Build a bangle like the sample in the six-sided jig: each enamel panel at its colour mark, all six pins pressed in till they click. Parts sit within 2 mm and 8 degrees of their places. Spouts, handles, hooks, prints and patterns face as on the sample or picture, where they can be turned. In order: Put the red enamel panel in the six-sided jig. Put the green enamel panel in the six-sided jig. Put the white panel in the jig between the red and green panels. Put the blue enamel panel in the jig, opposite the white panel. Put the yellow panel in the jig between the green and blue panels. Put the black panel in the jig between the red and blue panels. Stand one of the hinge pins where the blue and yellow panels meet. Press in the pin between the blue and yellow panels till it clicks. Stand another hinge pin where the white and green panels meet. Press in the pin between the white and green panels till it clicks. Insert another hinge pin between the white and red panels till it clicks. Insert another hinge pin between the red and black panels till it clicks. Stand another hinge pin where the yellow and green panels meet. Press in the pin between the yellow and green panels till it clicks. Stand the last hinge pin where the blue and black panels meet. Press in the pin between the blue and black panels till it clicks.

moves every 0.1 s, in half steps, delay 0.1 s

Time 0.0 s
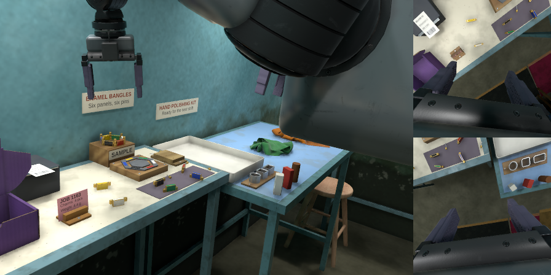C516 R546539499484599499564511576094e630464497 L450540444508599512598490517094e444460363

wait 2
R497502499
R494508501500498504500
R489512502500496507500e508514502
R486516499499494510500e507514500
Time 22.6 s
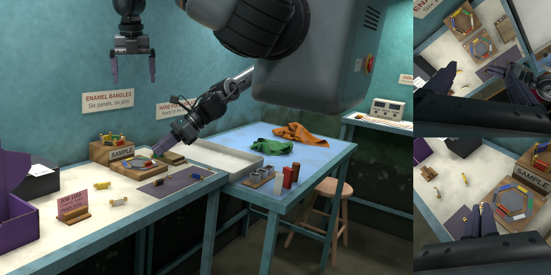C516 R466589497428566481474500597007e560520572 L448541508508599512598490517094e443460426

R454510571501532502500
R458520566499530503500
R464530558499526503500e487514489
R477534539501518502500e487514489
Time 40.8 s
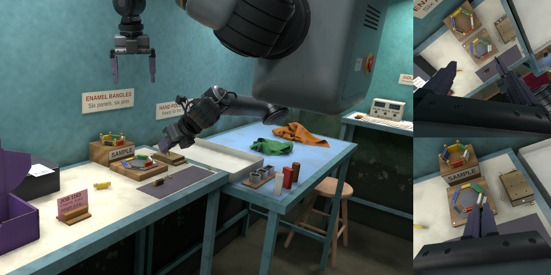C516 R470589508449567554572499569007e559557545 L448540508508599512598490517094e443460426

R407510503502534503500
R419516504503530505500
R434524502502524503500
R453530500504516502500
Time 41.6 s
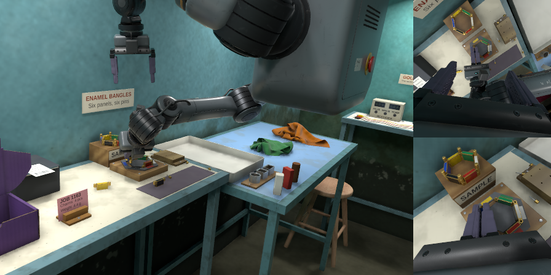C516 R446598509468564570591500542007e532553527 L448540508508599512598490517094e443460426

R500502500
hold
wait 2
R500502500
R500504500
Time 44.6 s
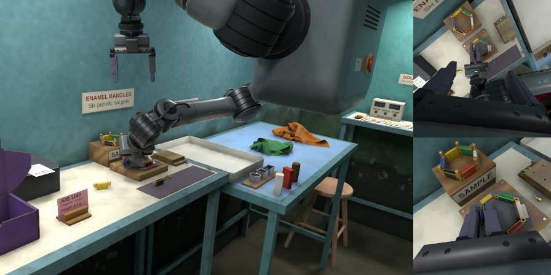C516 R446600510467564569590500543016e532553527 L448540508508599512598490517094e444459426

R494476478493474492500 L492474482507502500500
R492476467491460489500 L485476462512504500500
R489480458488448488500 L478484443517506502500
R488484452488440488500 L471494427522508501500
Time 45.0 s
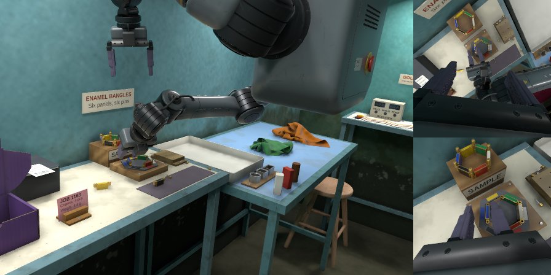C516 R445596505459570558580498560034e536554528 L447534504508598517598490515094e441457418

R487486450489438490500 L465502416526508501500
R488490452491438493500 L463506408527508503500
R489496453492438498500e512490532 L462510404530510503500e498546339
R489500453494436501500e505474548 L462512404531510505500
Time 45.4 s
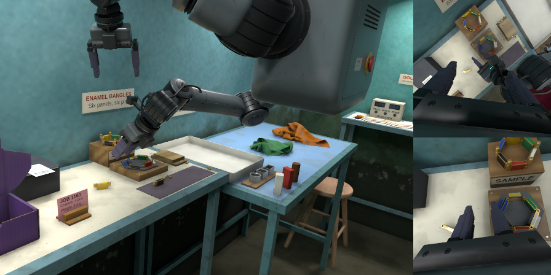C516 R442592494443577529544499590034e540556531 L439534486507594534599489507094e435463387

R487502450496434505500e500462556 L463510406529508506500
R487506450496434509500e502460555 L464512410528506504500
R487512450495436515500 L465514412528506504500
R488516452496438516500 L465516409526508505500
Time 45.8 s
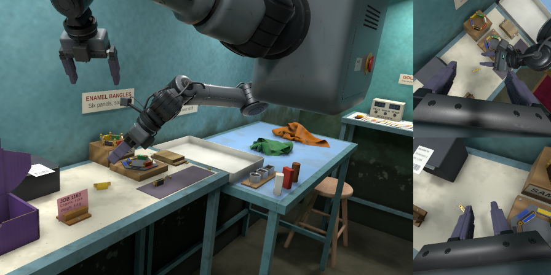C516 R439593483435576496496502600034e541549542 L431537465507584555600493499094e441476354

R489516458497446518500 L466514414526506505500
R490514467497458518500 L469512428522504506500
R494512478498472513500 L480510449516504504500
R496510489500484507500 L486506469511502503500
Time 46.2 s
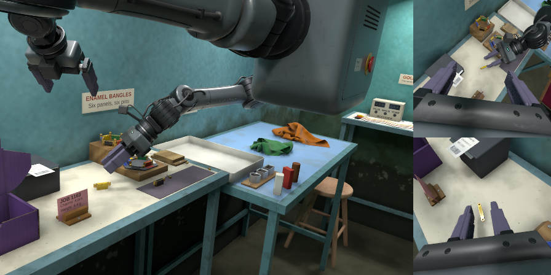C516 R437596473433567467456501590034e542545547 L424540447506572569600498493094e456490332

R497506495499492503500 L492504482
hold
R500500500 L499500498500500500500
hold
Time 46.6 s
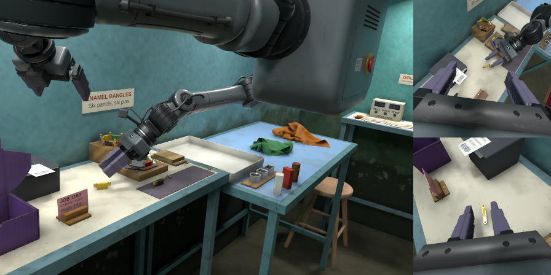C516 R436598472434564461449500586034e541545547 L422541442506568573600500492094e460493328

hold
R497506499500500500490
R494514497
R490524494500502500500
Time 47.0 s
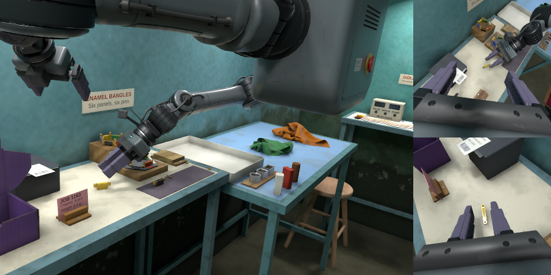C516 R436599472434564461449500586034e541545547 L422541442506568573600500492094e460493328

R487530494500504500500
R490530494
R494524497
R497516499
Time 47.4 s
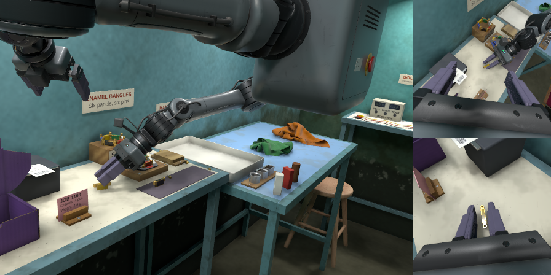C516 R434605470434564462451500587024e540547543 L422541442506568573600500492094e460493328

R500508500
R500504500
hold
hold
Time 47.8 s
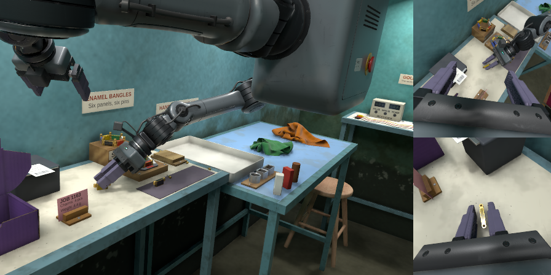C516 R433606470433564462451500587024e540548542 L422541442506568573600500492094e460493328

R500500500500500500476
hold
hold
hold
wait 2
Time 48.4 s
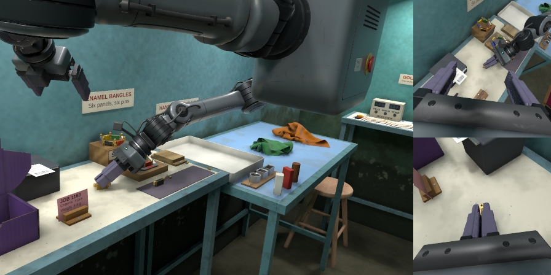C516 R433607470433564462451500587007e540548542 L422541442506568573600500492094e460493328

hold
R500494500
R500486500
R501476502
R500466504
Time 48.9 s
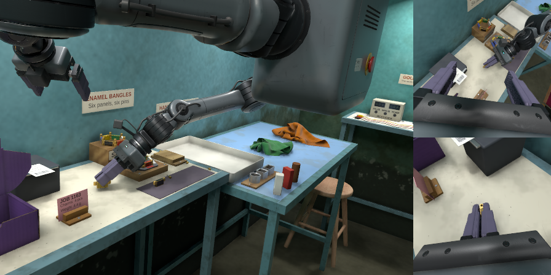C516 R434605470433564462451500587007e540548543 L422541442506568573600500492094e460493328

R504458514500496500500
R508454530500492500500
R514456552500484500500
R520458569501478497500
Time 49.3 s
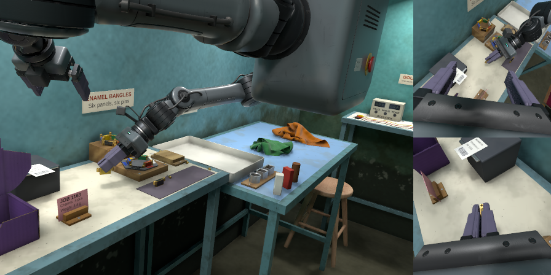C516 R435595475435564459447500585007e540544548 L422541442506568573600500492094e460493328

R523464584501474497500
R526474592500472500500
R528490595500470500500
R528500595500472500500
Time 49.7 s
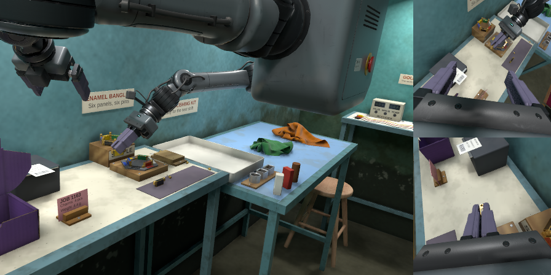C516 R440588494445565448431500573007e546534559 L422541442506568573600500492094e460493328

R521514583498476501500
R518526566498480501500
R515532545500484500500 L500500500
R508534530500490500500
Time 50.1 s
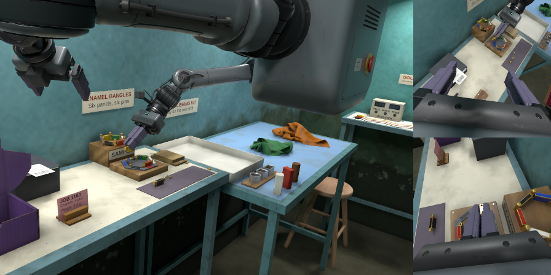C516 R445592511454564438420500560007e549528564 L422541442506568573600500492094e460493328

R504528514
R501520502
hold
hold
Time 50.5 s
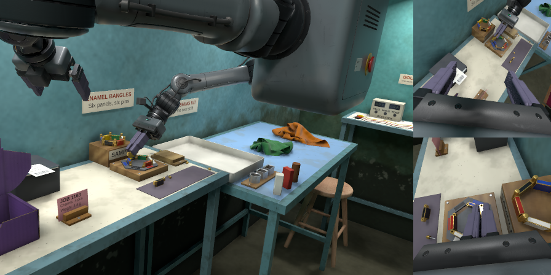C516 R446598513456564437418500557007e548529563 L422541442506568573600500492094e460493328

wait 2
R498502501
R498504501
R498506501
R500508500
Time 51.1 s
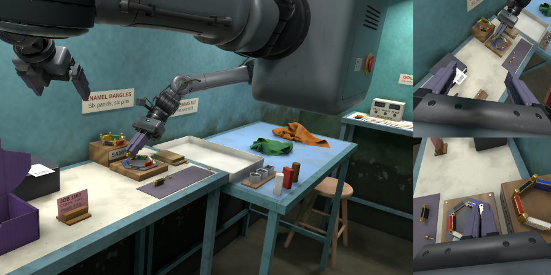C516 R446598514456564437418500557007e548529563 L422541442506568573600500492094e460493328

R500510500
R500510500
R500508500
R500508500
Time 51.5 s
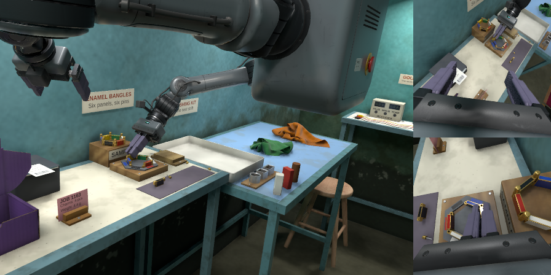C516 R446600514456564437418500557007e547530562 L422541442506568573600500492094e460493328

R500508500
R500500500
hold
hold
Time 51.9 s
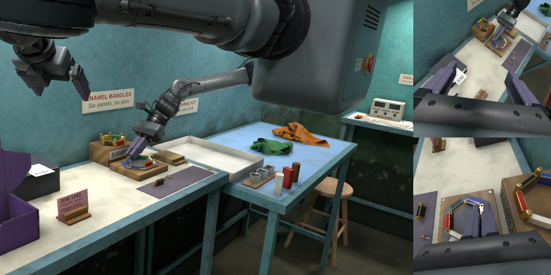C516 R446601514456564437418500557007e547530562 L422541442506568573600500492094e460493328

hold
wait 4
R500498500
hold
R502498499
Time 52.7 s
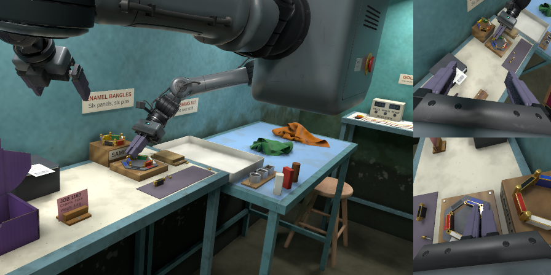C516 R446600513456564437418500557007e547530562 L422541442506568573600500492094e460493328

hold
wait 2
R500502500
hold
R500504500
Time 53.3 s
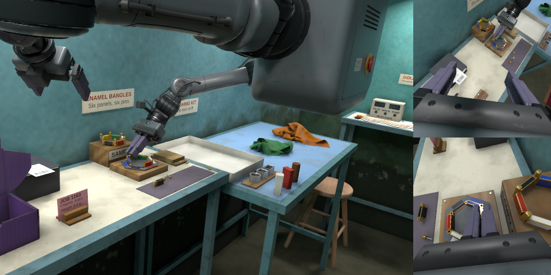C516 R446600513456564437418500557007e548530562 L422541442506568573600500492094e460493328

R500506500
hold
R500502500
hold
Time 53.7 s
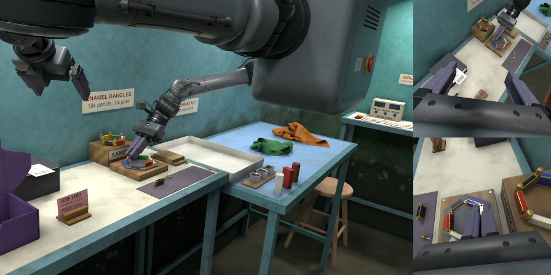C516 R446601513456564437418500557007e548530562 L422541442506568573600500492094e460493328

hold
R500500500500500500510
R500500500500500500509
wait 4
R500498500
R500494500
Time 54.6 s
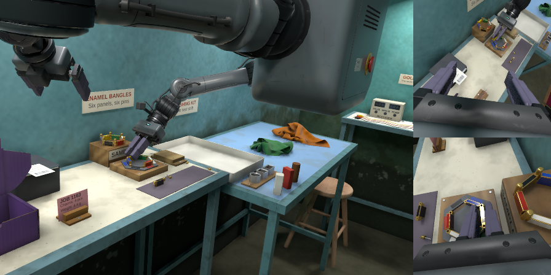C516 R446601513456564437418500557016e548530562 L422541442506568573600500492094e460493328

R501484497
R506474494502500499500
R515468486502500499518
R526464473503500498500
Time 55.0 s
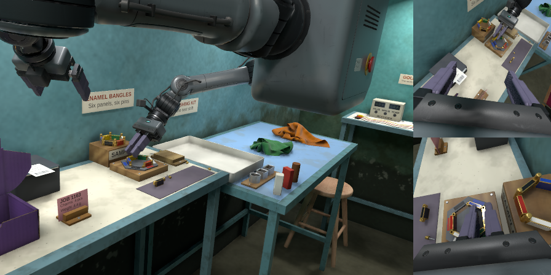C516 R446598513456564437418500557016e548529563 L422541442506568573600500492094e460493328

R540468458505502497500
R554474443505502497500
R566488434506502494500
R566500434506502494500
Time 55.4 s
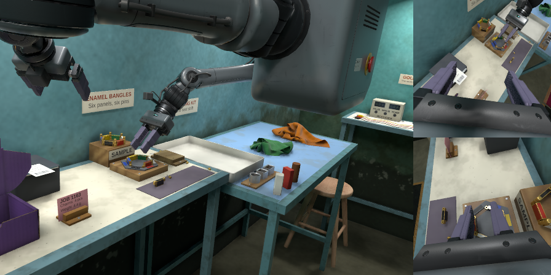C516 R455591504457567440419500558034e555528567 L422541442506568573600500492094e460493328

R560510437504500495500
R555520444504500495500
R544524453505500497500
R533526465503502498500
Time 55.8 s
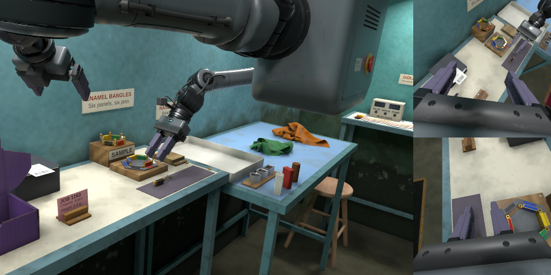C516 R469593490459572443419500559034e560531567 L422541442506568573600500492094e460493328

R520522479
R508514490
R502506499
R500502500
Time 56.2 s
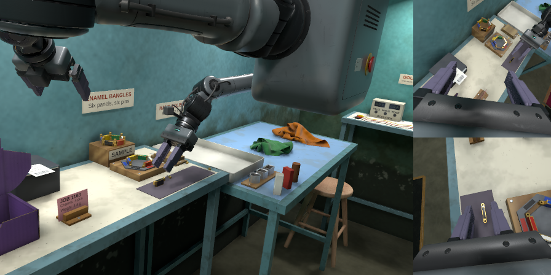C516 R474597485459573445420500560034e562534566 L422541442506568573600500492094e460493328

hold
hold
R499506498502500499490
R497514495
R493526492
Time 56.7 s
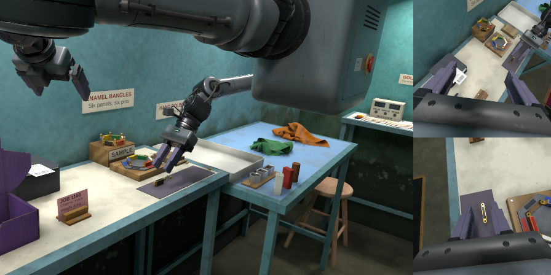C516 R474598485459573445420500560034e562534566 L422541442506568573600500492094e460493328

R492532491
R496530493
R498524497
R499514498500498500500
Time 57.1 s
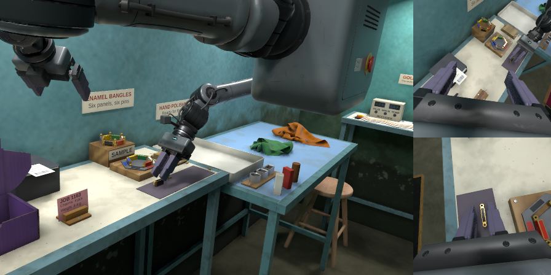C516 R472604483460573445420500560024e560537564 L422541442506568573600500492094e460493328

R497508499500500500476
R498504501500500500500
hold
hold
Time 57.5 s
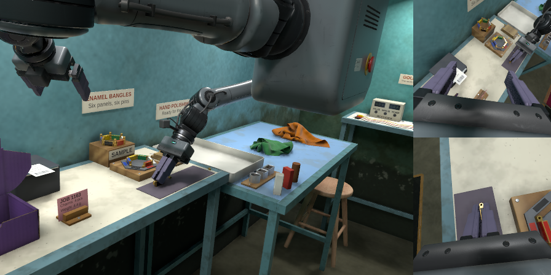C516 R472606483460573445419500559007e560538563 L422541442506568573600500492094e460493328

hold
R500494500500502500500
R499488503500504500500
R492478507502510499500
R486472513502518496500
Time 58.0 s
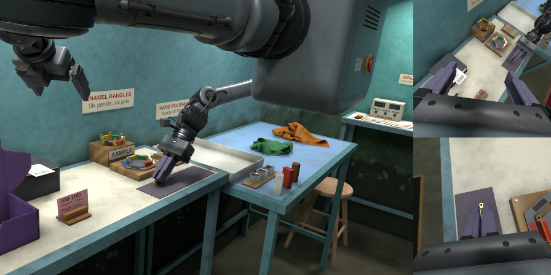C516 R472605483459573446420500560007e560538563 L422541442506568573600500492094e460493328

R481470518504526495500
R475472524504534495500
R470472527504540495500
R468476528503544498500
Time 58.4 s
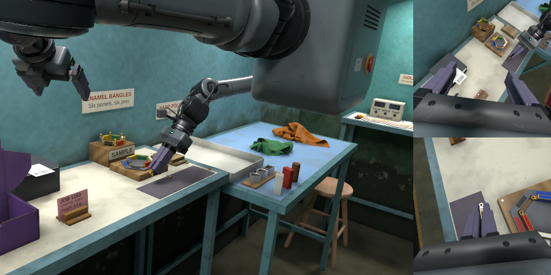C516 R468599487452576456433501574007e559536564 L422541442506568573600500492094e460493328

R468482528502546499500
R469488530502546499500
R467492531501546502500
R467498531502546503500
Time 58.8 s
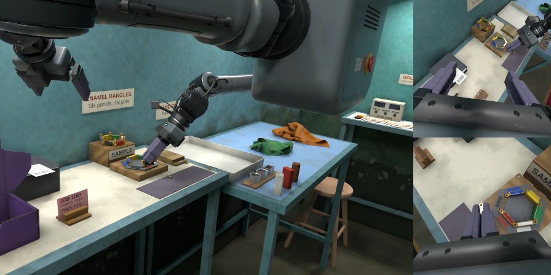C516 R461595493442577476462500593007e557537563 L422541442506568573600500492094e460493328

R471504529501542506500
R473508525500540507500
R478512522499534505500
R481512516500526504500
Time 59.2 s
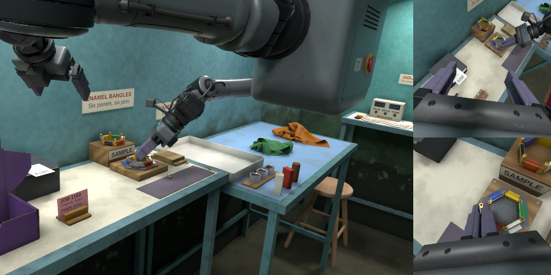C516 R454595500434575497495499600007e555541559 L422541442506568573600500492094e460493328

R488512512500516504500
R494508506499508503500
hold
hold
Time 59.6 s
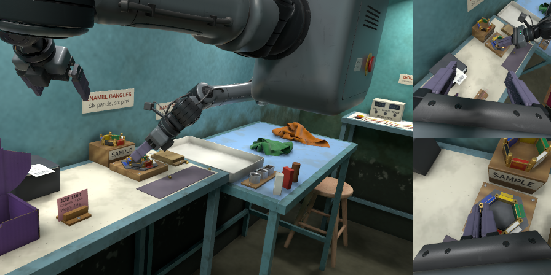C516 R451598503432573506509500600007e554543557 L422541442506568573600500492094e460493328

hold
R500502500
R499504498
R501506497
R502508499
